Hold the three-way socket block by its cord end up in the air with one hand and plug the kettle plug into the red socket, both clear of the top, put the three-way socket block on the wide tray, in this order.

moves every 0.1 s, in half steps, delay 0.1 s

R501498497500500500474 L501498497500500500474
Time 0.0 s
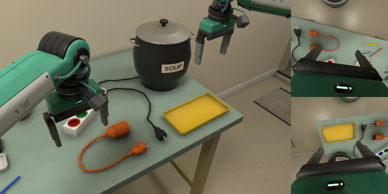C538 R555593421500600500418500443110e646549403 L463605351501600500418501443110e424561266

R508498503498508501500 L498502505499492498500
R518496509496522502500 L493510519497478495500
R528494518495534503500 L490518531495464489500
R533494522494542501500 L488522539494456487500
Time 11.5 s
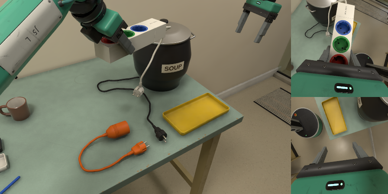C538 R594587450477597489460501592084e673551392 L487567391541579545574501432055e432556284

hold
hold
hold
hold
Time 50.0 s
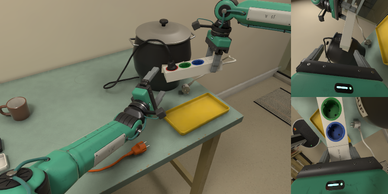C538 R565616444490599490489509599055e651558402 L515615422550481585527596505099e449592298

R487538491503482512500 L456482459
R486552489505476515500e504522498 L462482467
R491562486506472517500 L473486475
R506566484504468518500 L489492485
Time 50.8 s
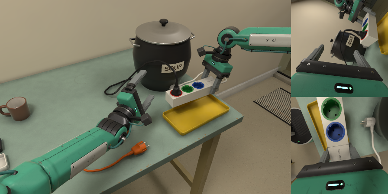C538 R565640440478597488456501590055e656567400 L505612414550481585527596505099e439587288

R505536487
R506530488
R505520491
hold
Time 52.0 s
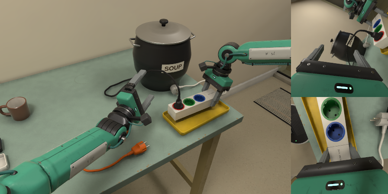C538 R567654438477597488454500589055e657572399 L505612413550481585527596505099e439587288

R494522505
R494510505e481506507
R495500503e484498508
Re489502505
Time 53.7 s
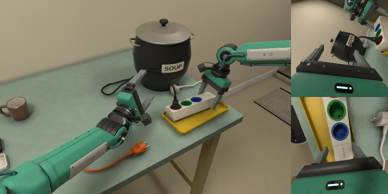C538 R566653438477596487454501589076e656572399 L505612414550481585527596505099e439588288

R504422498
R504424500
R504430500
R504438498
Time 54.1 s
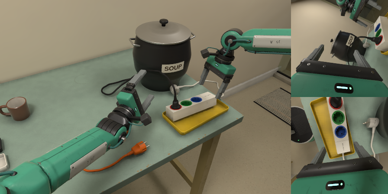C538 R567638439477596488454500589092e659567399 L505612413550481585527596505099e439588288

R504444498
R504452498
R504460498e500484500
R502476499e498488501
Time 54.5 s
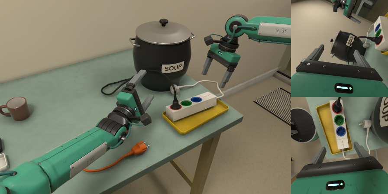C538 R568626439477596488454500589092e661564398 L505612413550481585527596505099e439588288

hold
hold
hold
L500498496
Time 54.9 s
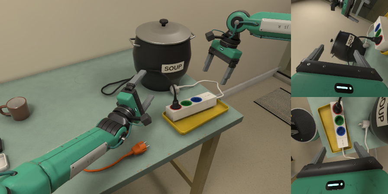C538 R568624439477596488454500589092e661562398 L505612414550481585527596505099e439588288

hold
hold
hold
hold
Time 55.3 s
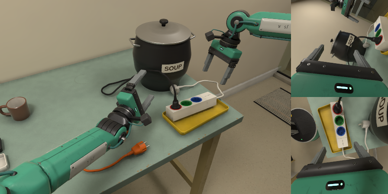C538 R568624439477596487454500589092e661562398 L505612413550481585527596505099e439588288

hold
hold
hold
hold
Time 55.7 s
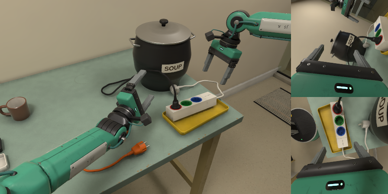C538 R568624439477596487454500589092e661562398 L505612413550481585527596505099e439588288

done
